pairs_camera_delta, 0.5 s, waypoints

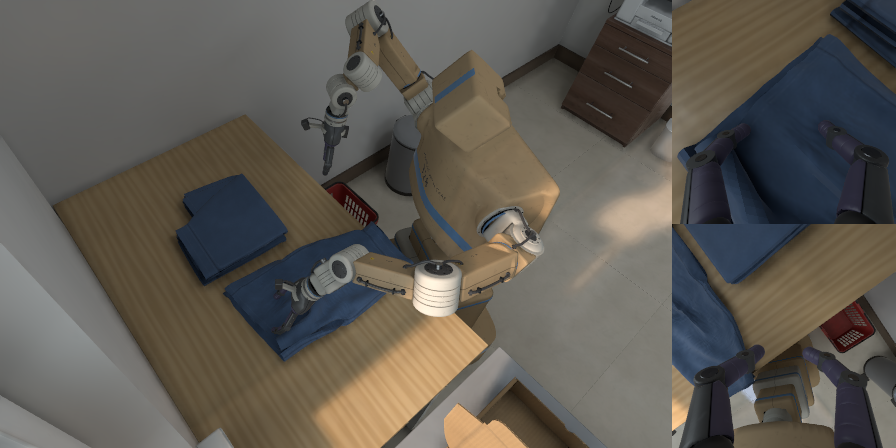R -29 -173 1344, -18 67 72, 1 -73 68, 44, tips 0 -31 146, 0 30 147. L -155 231 1233, -62 48 62, -2 -80 60, 79, tips 0 48 146, 0 -48 146. Base. Camera 1157, 4 -60 -80

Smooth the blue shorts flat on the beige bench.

R: position x=+0 y=+0 z=+0 grip=+1 thumb thumb_x=+0 thumb_y=+1 thumb_z=+0 index index_x=+0 index_y=+0 index_z=+0 | L: position x=+29 y=+18 z=-10 rotation rx=+0.0 ry=+0.3 rz=+0.4 grip=+1 thumb thumb_x=+0 thumb_y=+0 thumb_z=+0
